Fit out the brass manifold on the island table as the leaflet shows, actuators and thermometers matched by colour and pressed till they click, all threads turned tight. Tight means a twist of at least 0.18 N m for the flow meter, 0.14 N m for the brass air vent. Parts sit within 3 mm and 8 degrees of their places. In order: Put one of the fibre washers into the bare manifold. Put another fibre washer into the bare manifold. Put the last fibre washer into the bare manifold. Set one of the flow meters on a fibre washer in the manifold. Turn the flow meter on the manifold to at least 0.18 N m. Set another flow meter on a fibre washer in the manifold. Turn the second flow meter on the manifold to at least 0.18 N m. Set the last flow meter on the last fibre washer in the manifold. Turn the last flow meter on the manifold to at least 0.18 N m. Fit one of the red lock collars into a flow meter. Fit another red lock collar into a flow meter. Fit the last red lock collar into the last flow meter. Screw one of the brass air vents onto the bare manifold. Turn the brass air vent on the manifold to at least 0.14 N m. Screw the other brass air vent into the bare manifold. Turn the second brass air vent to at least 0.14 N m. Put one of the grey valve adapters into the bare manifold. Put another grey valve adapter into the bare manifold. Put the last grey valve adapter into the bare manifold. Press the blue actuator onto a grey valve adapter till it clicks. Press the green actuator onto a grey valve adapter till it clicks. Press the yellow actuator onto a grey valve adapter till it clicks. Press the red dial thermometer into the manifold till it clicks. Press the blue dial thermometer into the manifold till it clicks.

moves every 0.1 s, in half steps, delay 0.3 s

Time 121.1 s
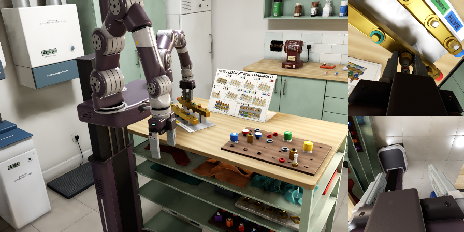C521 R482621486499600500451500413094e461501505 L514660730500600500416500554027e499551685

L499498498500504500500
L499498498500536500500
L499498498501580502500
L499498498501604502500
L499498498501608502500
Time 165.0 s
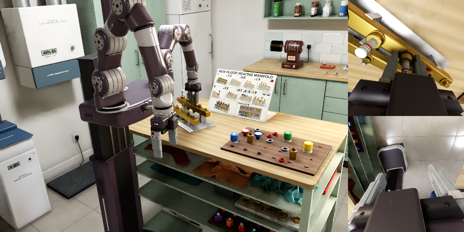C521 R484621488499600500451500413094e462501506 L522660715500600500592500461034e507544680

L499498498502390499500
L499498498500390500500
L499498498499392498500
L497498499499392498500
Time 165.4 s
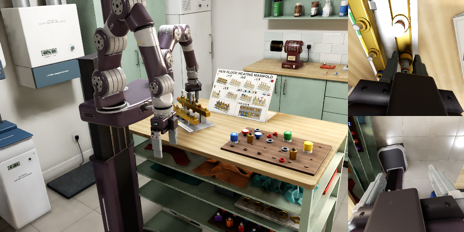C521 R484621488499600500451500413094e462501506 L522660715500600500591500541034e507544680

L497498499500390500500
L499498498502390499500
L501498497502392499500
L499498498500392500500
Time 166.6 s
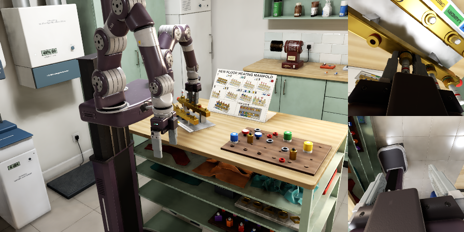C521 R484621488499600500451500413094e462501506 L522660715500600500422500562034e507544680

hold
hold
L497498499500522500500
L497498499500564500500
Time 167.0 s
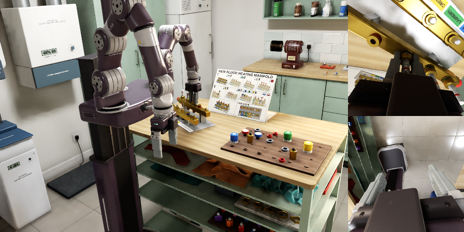C521 R484621487499600500451500413094e462501506 L522660715500600500422500562026e507544680

L497498499500596500500
L497498499500608500500
L497498499501610502500
L497498499501610502500
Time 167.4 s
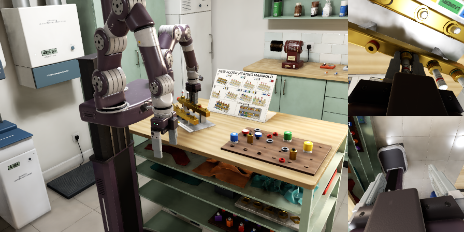C521 R484621487499600500451500413094e462501506 L522660715500600500453500588026e507544680

L497498499501610502500
L498498501500610500500
L497498502500610500500
L497498502501610502500
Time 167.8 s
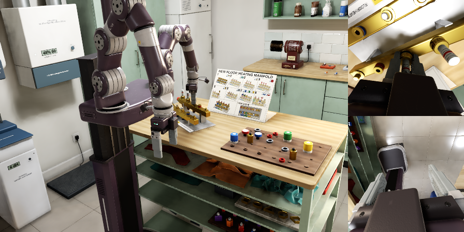C521 R484621487499600500451500413094e462501506 L522660714500600500542500591026e507544680

L497498502501610502500
L498498501501610502500
L499498503501610502500
L499498503501610502500
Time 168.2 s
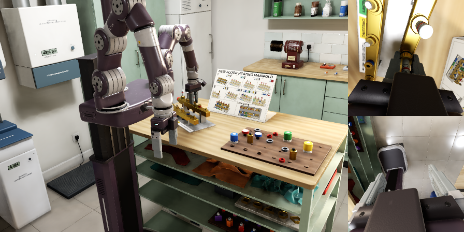C521 R484621487499600500451500413094e462501506 L522660714500600500592500540026e507544680

L499498503501610502500
L499498503501610502500
L499498503503610501500
L499498503503610501500
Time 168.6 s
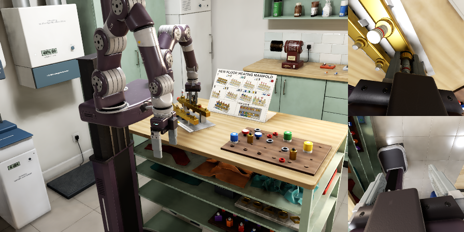C521 R484621487499600500451500413094e462501506 L522660714500600499587499451026e507544680

L501498502503610501500
L501498502503610501500
L501498502503610501500
L501498502503608501500
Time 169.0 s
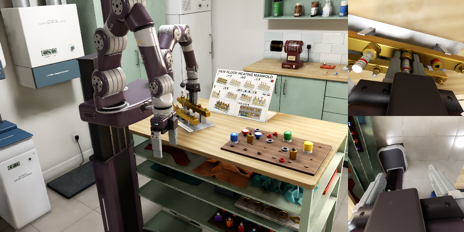C521 R484621488499600500451500413094e462501506 L522660714500600499533499406026e506544680

L501498502503608501500
L500498500503610501500
L500498500503610501500
L502498499502610499500
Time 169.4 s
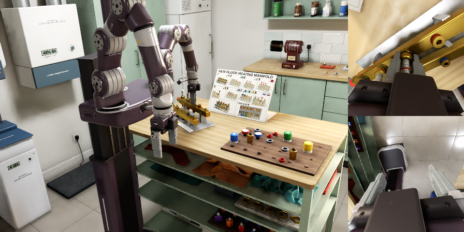C521 R484621488499600500451500413094e462501506 L522660715500600499445499417026e507544680

L502498499502608499500
L500498500502608499500
L499498498502588499500
L499498498502546499500
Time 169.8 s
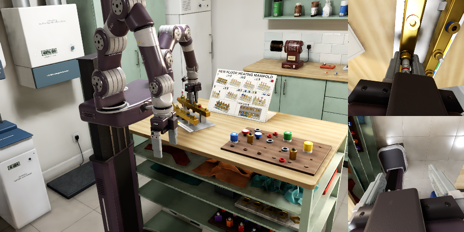C521 R484621488499600500451500413094e462501506 L522660715500600500401500484026e507544680

hold
hold
L499498498500500500500
hold
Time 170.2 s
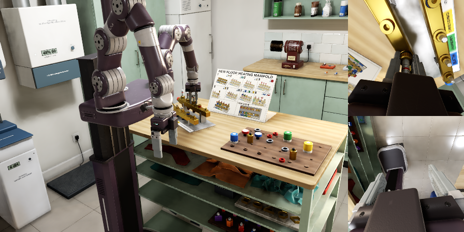C521 R484621488499600500451500413094e462501506 L522660715500600500401500514026e507544680

L499498498500500500510
L499498498500500500508
hold
hold
L499498498500480500500
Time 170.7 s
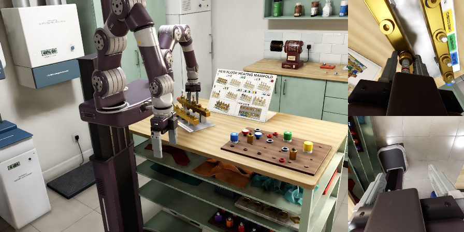C521 R484621488499600500451500413094e462501506 L522660715500600500401500515034e507544680

L499498498500440500500
L499498498500410500500
L499498498500402500500
L499498498502400499500
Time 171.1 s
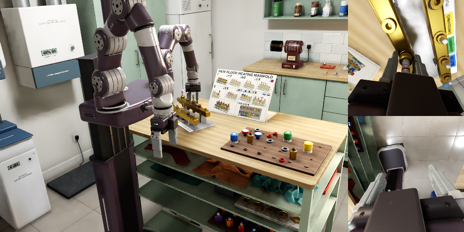C521 R484621488499600500451500413094e462501506 L522660715500600500400500494034e507544680

L499498498502398499500
L499498498499398498500
L497496499499400498500
L497498499500400500500
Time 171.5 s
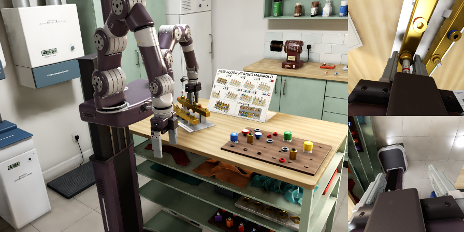C521 R484621488499600500451500413094e462501506 L522660715500600500438500421034e507544680

L499498498500398500500
L499498498500398500500
L499498498499400498500
L499498498499400498500
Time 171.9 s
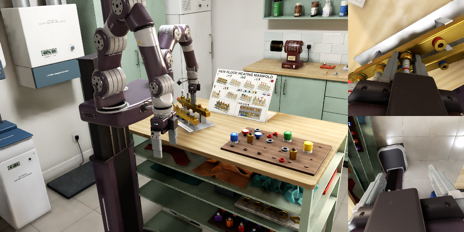C521 R484621488499600500451500413094e462501506 L522660715500600500510500400034e507544680

L499498498500398500500
L499498498500398500500
L499498498502400499500
L499498498502400499500
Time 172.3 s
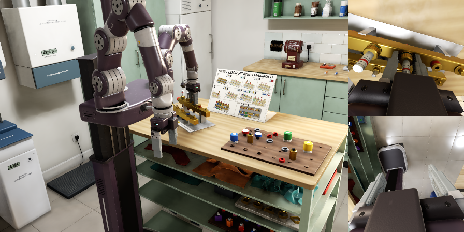C521 R484621488499600500451500413094e462501506 L522660715500600500569500428034e507544680

L499498498499400498500
L499498498499398498500
L499498498500398500500
L499498498500400500500
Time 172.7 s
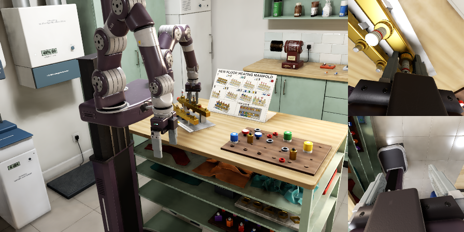C521 R484621487499600500451500413094e462501506 L522660715500600500600500495034e507544680

L499498498501400497500
L499498498501418497500
L499498498500458500500
hold
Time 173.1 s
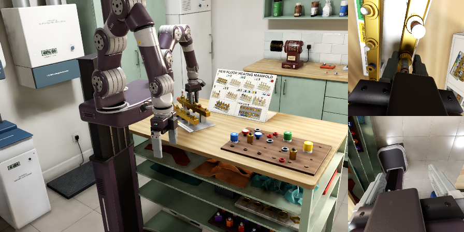C521 R484621488499600500451500413094e462501506 L522660715500600500576500566034e507544680

hold
L499498498500500500466
hold
hold
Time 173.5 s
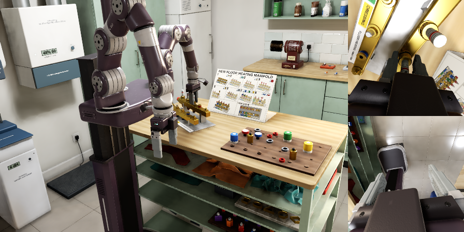C521 R484621488499600500451500413094e462501506 L522660715500600500562500578034e507544680

hold
L498496501502518499500
L498496501502552499500
L498498501502580499500
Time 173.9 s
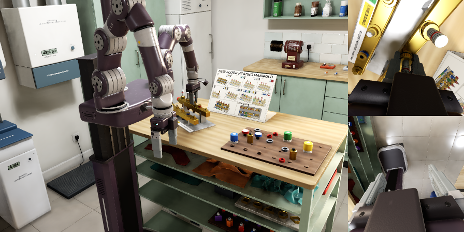C521 R484621487499600500451500413094e462501506 L522660715500600499562501579026e507545680

L500498500502590499500
L500498500500590500500
L500498500500590500500
L498496501500590500500
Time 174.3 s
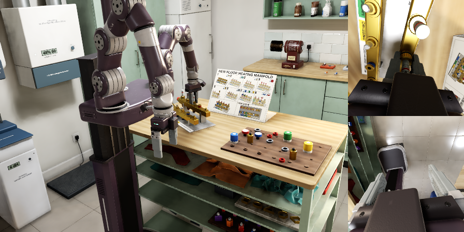C521 R484621487499600500451500413094e462501506 L522660715500600500595500531026e507544680

L498496501500590500500
L498498501500588500500
L498498501500588500500
L500498500501582502500
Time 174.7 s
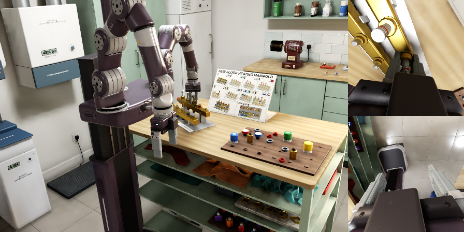C521 R484621487499600500451500413094e462501506 L522660715500600499593500464026e507544680

L500496500501566502500
L498496501502554499500
L498496501502550499500
L497496499501542502500
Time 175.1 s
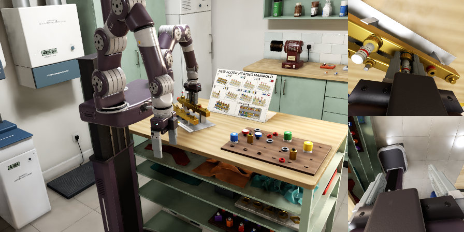C521 R484621488499600500451500413094e462501506 L522660715500600499565500424026e507545680

L497498499501522502500
hold
L497498499500502500500
hold
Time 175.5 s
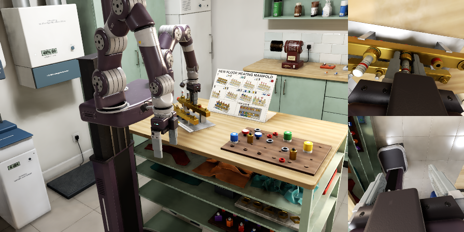C521 R484621487499600500451500413094e462501506 L522660715500600500542500409026e507544680

hold
L497498499500514500500
L497498499500526500500
L497498499500520500500
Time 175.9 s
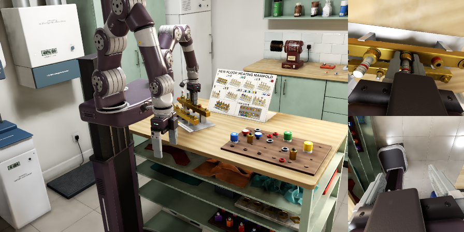C521 R484621487499600500451500413094e462501506 L522660715500600500542500409026e507545680

hold
hold
L497498499502514499500
L497498499502526499500
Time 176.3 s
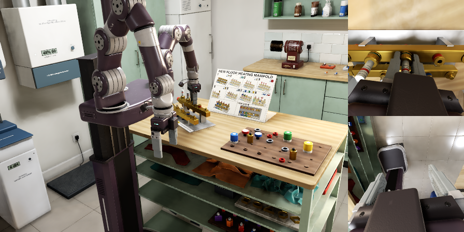C521 R484621487499600500451500413094e462501506 L522660715500600499530499404026e507545680

L496498500500520500500
hold
hold
L497498499500500500500
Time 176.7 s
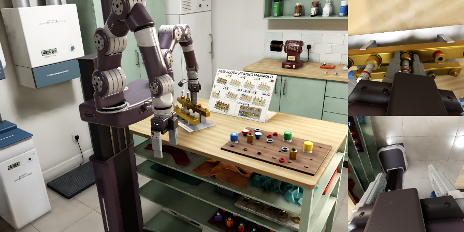C521 R484621487499600500451500413094e462501506 L522660715500600499518499402026e507545680

hold
hold
hold
L497498499500500500513
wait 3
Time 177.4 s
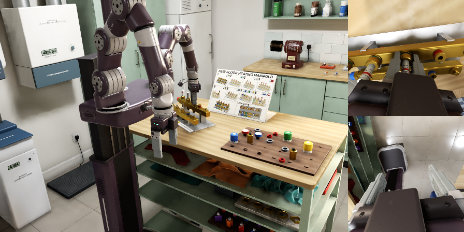C521 R484621488499600500451500413094e462501506 L522660715500600499518499402039e507545680

L499496498501502502500
hold
hold
hold
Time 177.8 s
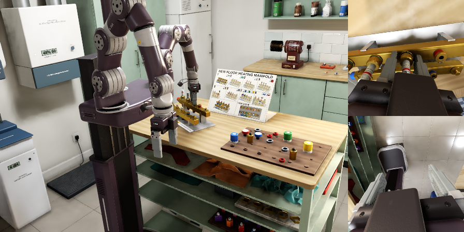C521 R484621488499600500451500413094e462501506 L522660715500600500517500401039e507544680

hold
hold
L498498497
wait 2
L499498498
hold
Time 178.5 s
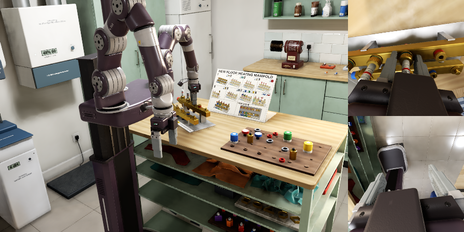C521 R484621488499600500451500413094e462501506 L522660715500600500517500401039e507544680

hold
L499484498
L499466498
L499442498
L498424497
L498426497
L499444498
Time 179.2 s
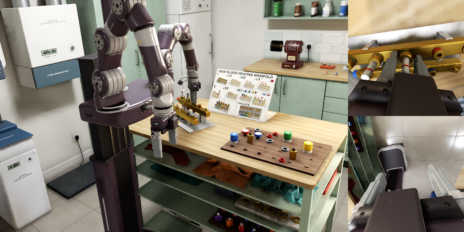C521 R484621488499600500451500413094e462501506 L522656715500600500517500401039e506539678

L499468498
hold
hold
hold
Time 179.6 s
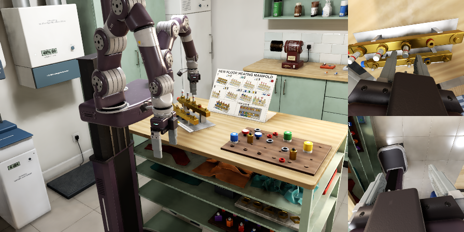C521 R484621487499600500451500413094e462501506 L522642714500600500517500401039e504530674

hold
B507499500
B520496500
B535494500
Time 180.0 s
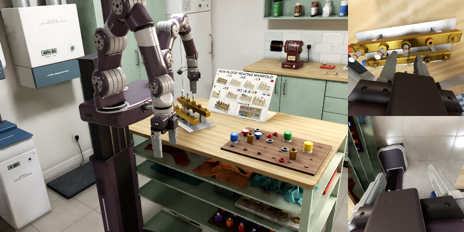C521 R484621488499600500451500413094e462501506 L522642715500600500517500401039e504530674

B546492500
B553491500
B553490500
B547491500
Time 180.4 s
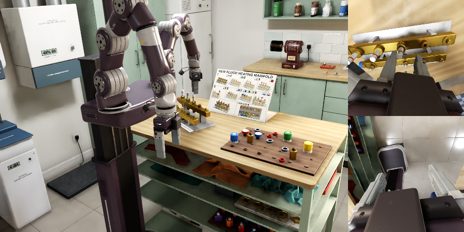C521 R491621482500600500451500413094e473501497 L529642709500600499517499401039e515530666

B536493500
B521496500
hold
hold
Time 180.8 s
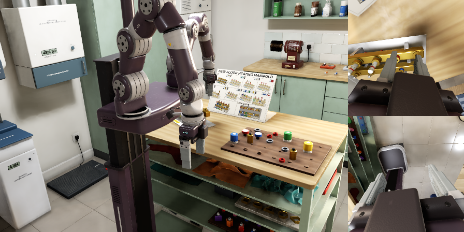C521 R511622466499600501451500413094e489501485 L548641693499600500517500401039e531530653

hold
hold
hold
hold
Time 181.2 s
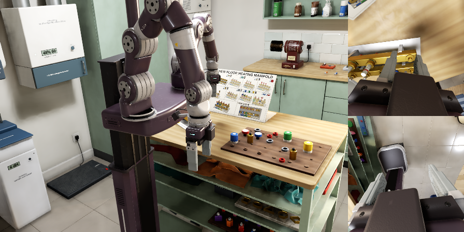C521 R511621466500600500451500413094e490501484 L549642692500600499517499401039e532530652

hold
hold
hold
L512504485
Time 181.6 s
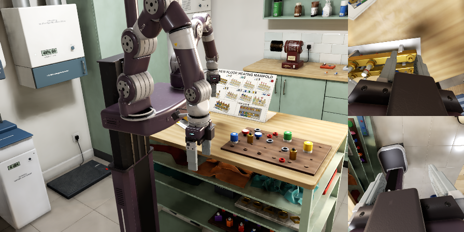C521 R512621465499600501451500413094e490501484 L550642691499600500517500401039e532530652

L529510468502500499500
L547516447501500497500
L563522435501498494500
L570526426500498493500
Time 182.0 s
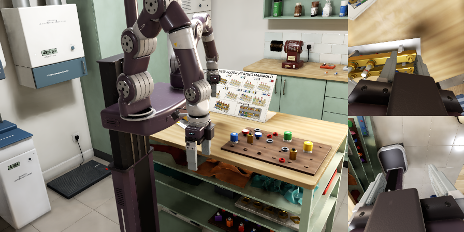C521 R512621465500600500451500413094e490501484 L553643689500600500517500401039e534530651

L571526425500498493500
L571526425502498492500
L571524428501498490500
L570524426501498490500
